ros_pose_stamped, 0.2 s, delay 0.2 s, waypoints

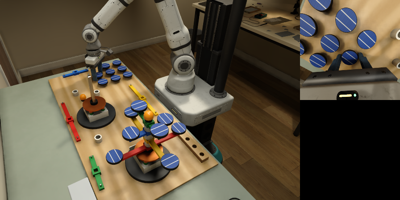R 443 -198 876, 0 0 -100, 71 71 0, 55. Camera 708 792 1508, -39 -67 -63, -87 50 0
pose: {position: {x: 0.4431, y: -0.1979, z: 0.8759}, orientation: {x: -0.384, y: -0.923, z: 0.000, w: 0.000}}
gripper: {position: 0.0549}

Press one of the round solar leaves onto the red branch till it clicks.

pose: {position: {x: 0.4434, y: -0.1980, z: 0.8764}, orientation: {x: -0.384, y: -0.923, z: 0.000, w: 0.000}}
gripper: {position: 0.0194}
